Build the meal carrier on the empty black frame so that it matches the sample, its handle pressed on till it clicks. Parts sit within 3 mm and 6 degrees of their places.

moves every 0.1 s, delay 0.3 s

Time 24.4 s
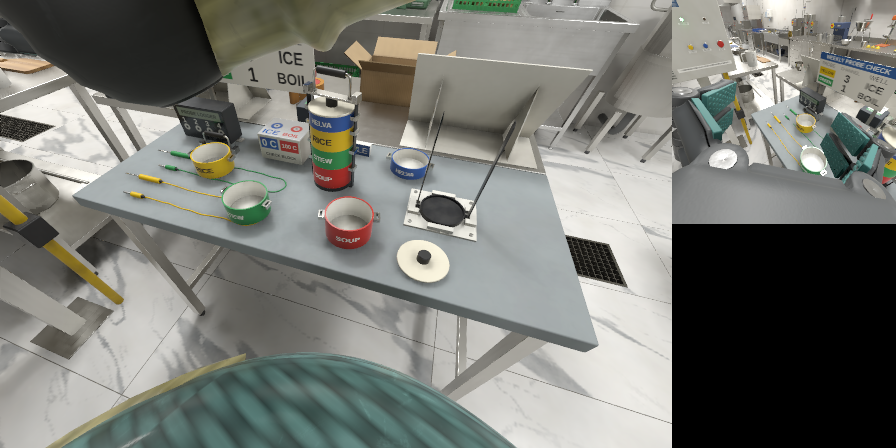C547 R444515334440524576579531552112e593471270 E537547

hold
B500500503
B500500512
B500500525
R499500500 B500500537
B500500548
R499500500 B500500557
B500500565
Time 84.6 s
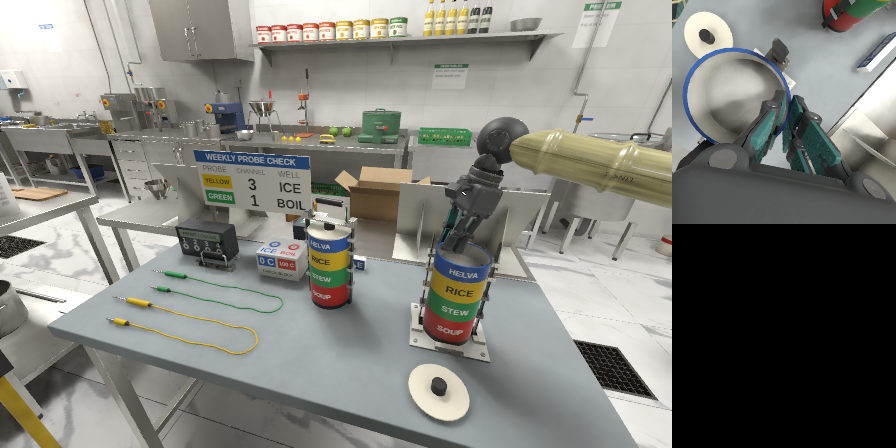C526 R567575386477597502488495599008e661538299 E494526

hold
hold
R500500500500500500540
R500500500500500500540
R500500500500500500539
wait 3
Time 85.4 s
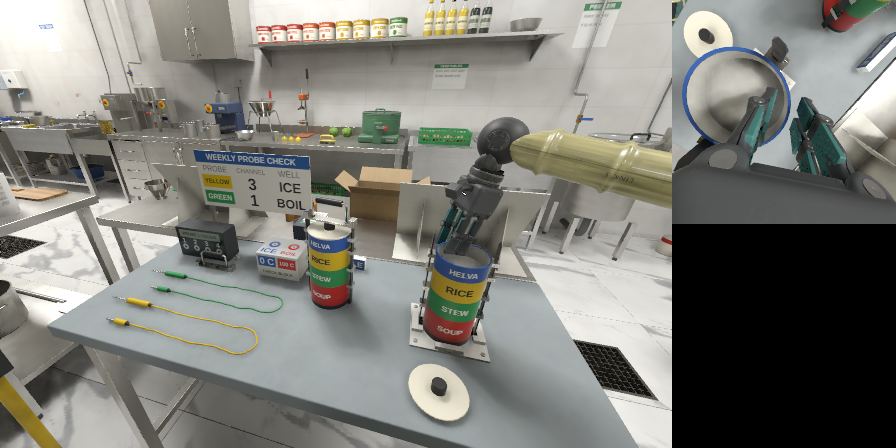C526 R567575386477597502488495599049e662538299 E494526

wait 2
R501491500
R502483500500501500500
R503478497
R502476492500501501500
R499476479499502503500
R497478466499503505500
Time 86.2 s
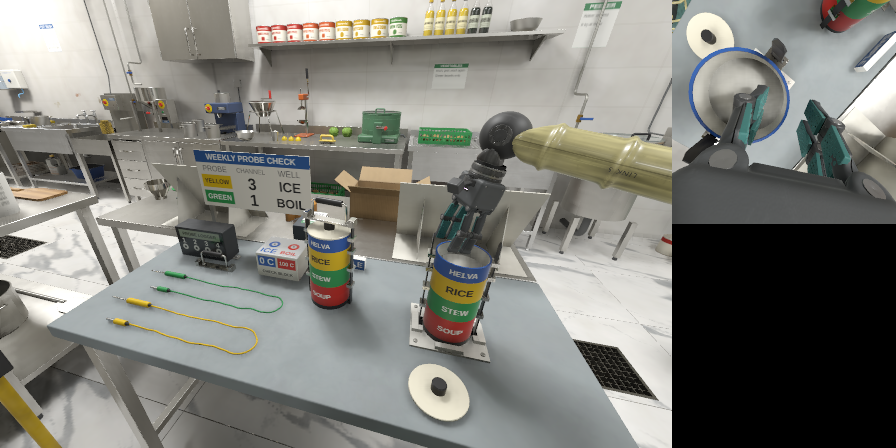C526 R568570386477597502489495599050e661537298 E494526

R494483456499503507500
R491490451498504509500
R488498450498504511500
R487504450498504512500
R487514452498504513500
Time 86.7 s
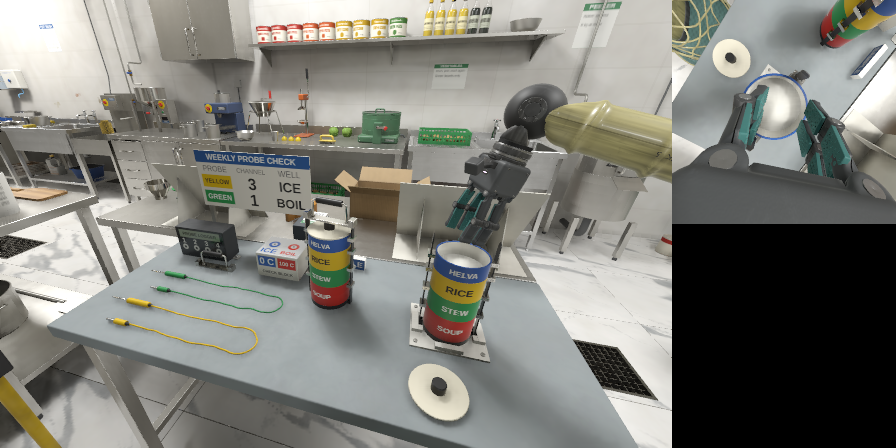C526 R566559367467594503495496600050e668540287 E494526

R487523456498504514500
R488532462498503514500
R490539469498503513500
R491545476499504511500
R493548482499504509500
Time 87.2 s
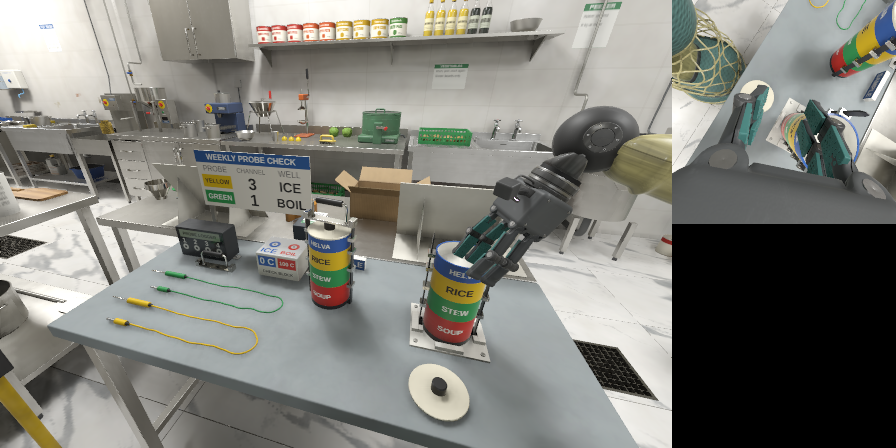C526 R560566345448586504503497600050e679560270 E494526

R493547487500503508500
R493545491500503506500
R493539494500502504500
R493531497500502502500
R494521499500501501500
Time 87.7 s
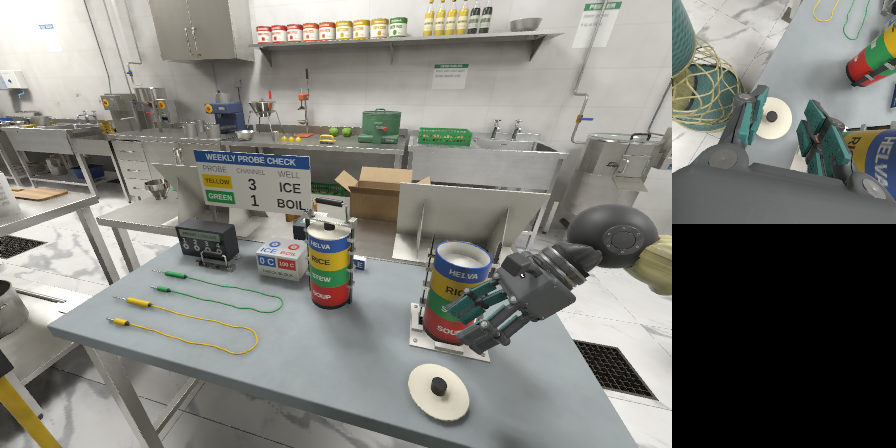C526 R555593334434575508511499599050e683580256 E494526

R496514500
R498506500
hold
hold
hold
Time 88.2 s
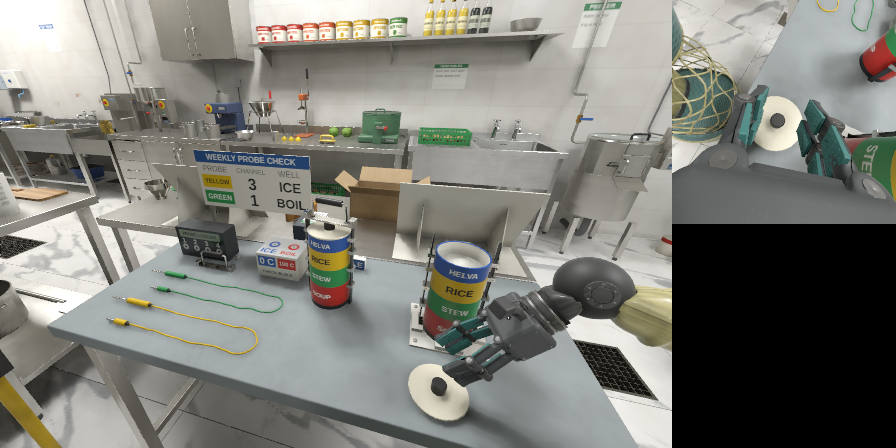C526 R553604334432573508512500599050e683583254 E494526

R497506501
R495513501
R493520502
R491523502
R491523501
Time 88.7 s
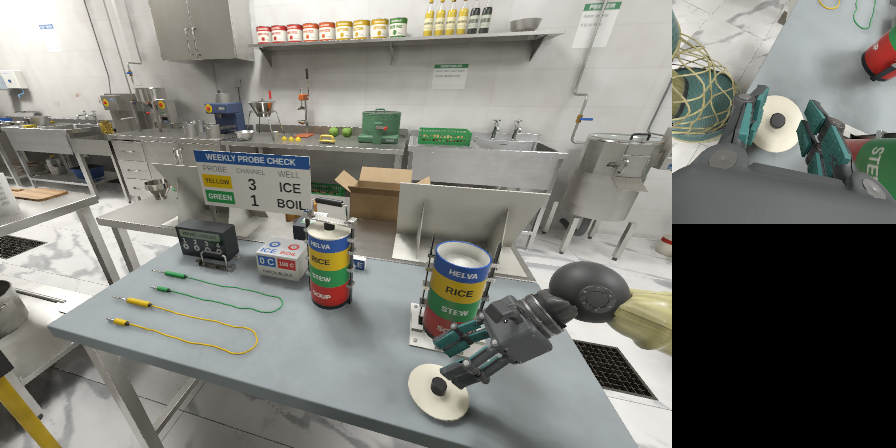C526 R552607334432573508512500599050e683583255 E494526

R493519500
R495514500
R496509500
hold
R499501500
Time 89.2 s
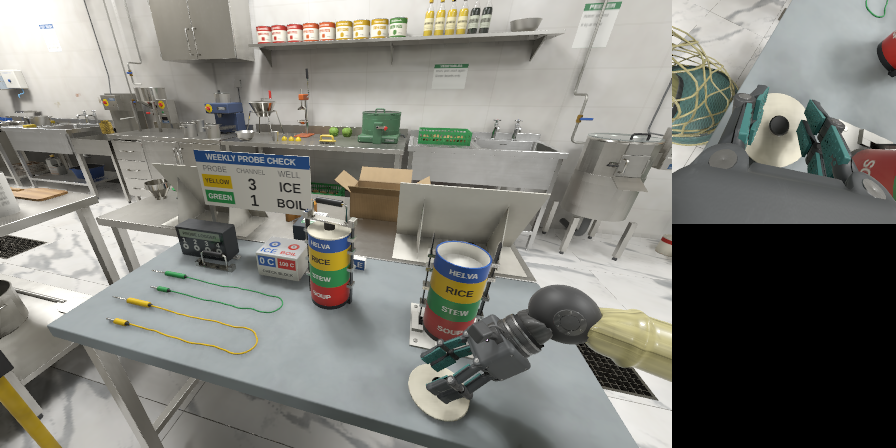C526 R548617335432573509512500599050e683581258 E494526

hold
hold
R500500500500500500460
R500499500500500500460
R500499500500500500460
R499500500500500500471
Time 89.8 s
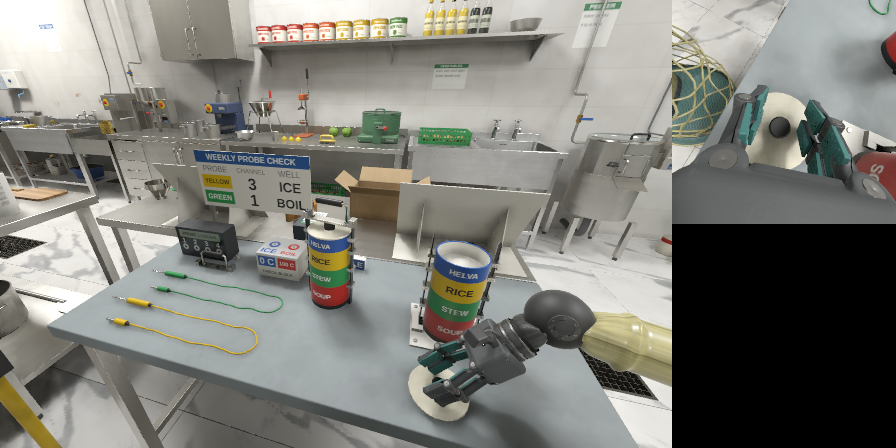C526 R548619335432573509512500599050e683581258 E494526

hold
hold
R500491500
R500480499
R499467498500501500500
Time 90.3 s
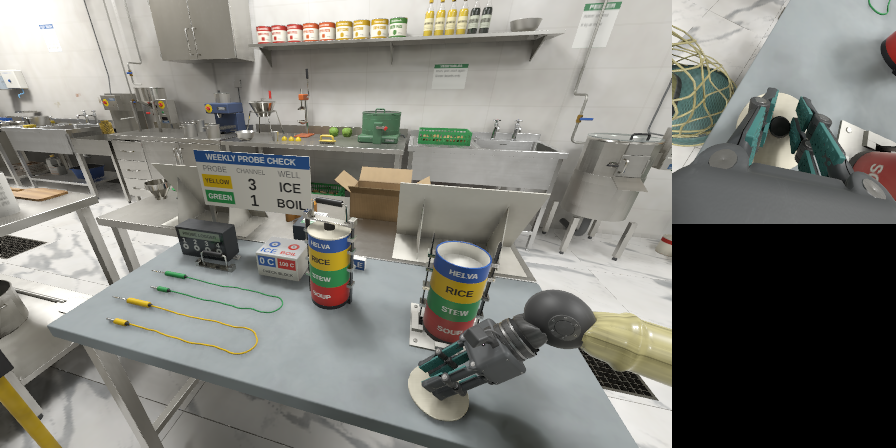C526 R548618335432573509512500599026e683581258 E494526

R498457498
R500451499500503500500
R502449501500506500500
R504448504500509500500
R505448508500512500500
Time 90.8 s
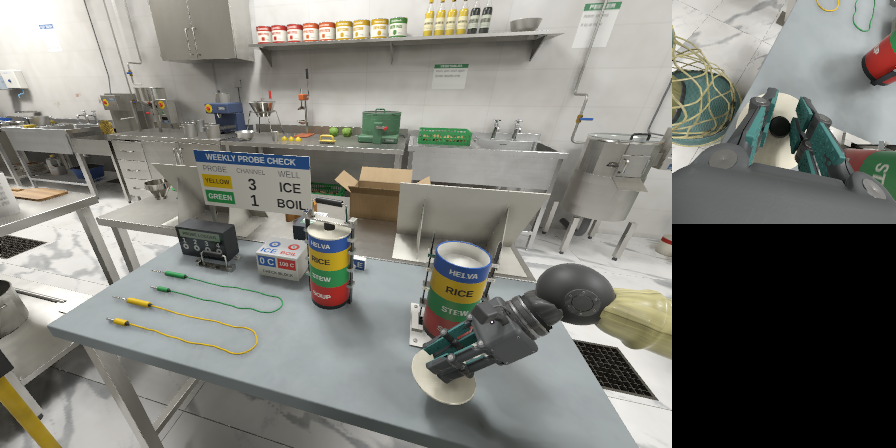C526 R548600334433573511515500599026e683578259 E494526

R507450513500515501500
R509453515500517501500
R509459516500517500500
R509463518500518500500
R509468518501518500500
